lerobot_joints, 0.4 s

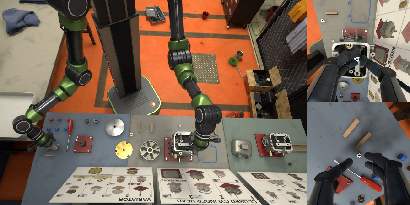R joints 67 11 82 40 -90 95, 324 -618 50, 0 0 -100, -94 -33 0, 25, tips 0 -22 145, 12 20 147, -12 20 147. L joints -16 38 74 12 -74 162, 711 15 251, 0 1 -100, 82 -57 -1, 0, tips 0 9 144, 12 -7 146, -12 -8 145. Torso joints 712. Base. Camera 740 -253 1080, -34 23 -91, 48 88 4
{"right_j1.pos": 67.4, "right_j2.pos": 11.2, "right_j3.pos": 82.0, "right_j4.pos": 40.1, "right_j5.pos": -90.3, "right_j6.pos": 94.6, "right_grip.pos": 20, "right_thumb_x.pos": 0.0, "right_thumb_y.pos": -21.8, "right_thumb_z.pos": 145.5, "right_index_x.pos": 11.5, "right_index_y.pos": 20.5, "right_index_z.pos": 146.6, "right_middle_x.pos": -11.5, "right_middle_y.pos": 20.4, "right_middle_z.pos": 146.7, "left_j1.pos": -16.1, "left_j2.pos": 38.4, "left_j3.pos": 73.6, "left_j4.pos": 12.1, "left_j5.pos": -74.1, "left_j6.pos": 162.1, "left_grip.pos": 0, "left_thumb_x.pos": 0.0, "left_thumb_y.pos": 9.1, "left_thumb_z.pos": 144.4, "left_index_x.pos": 11.5, "left_index_y.pos": -7.4, "left_index_z.pos": 145.9, "left_middle_x.pos": -11.5, "left_middle_y.pos": -8.4, "left_middle_z.pos": 145.4, "t1.pos": 711.7, "forward.pos": 0.0, "left.pos": 0.0, "turn_left.pos": 0.0}

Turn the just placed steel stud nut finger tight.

{"right_j1.pos": 67.5, "right_j2.pos": 11.2, "right_j3.pos": 82.1, "right_j4.pos": 40.1, "right_j5.pos": -90.3, "right_j6.pos": 94.6, "right_grip.pos": 21, "right_thumb_x.pos": 0.0, "right_thumb_y.pos": -22.0, "right_thumb_z.pos": 146.1, "right_index_x.pos": 11.5, "right_index_y.pos": 20.8, "right_index_z.pos": 146.7, "right_middle_x.pos": -11.5, "right_middle_y.pos": 20.8, "right_middle_z.pos": 146.8, "left_j1.pos": -12.5, "left_j2.pos": 45.1, "left_j3.pos": 61.5, "left_j4.pos": 37.2, "left_j5.pos": -90.8, "left_j6.pos": 115.1, "left_grip.pos": 0, "left_thumb_x.pos": 0.0, "left_thumb_y.pos": 0.6, "left_thumb_z.pos": 140.6, "left_index_x.pos": 11.5, "left_index_y.pos": 0.0, "left_index_z.pos": 142.9, "left_middle_x.pos": -11.5, "left_middle_y.pos": -3.2, "left_middle_z.pos": 142.7, "t1.pos": 711.7, "forward.pos": 0.1, "left.pos": -0.1, "turn_left.pos": 0.0}
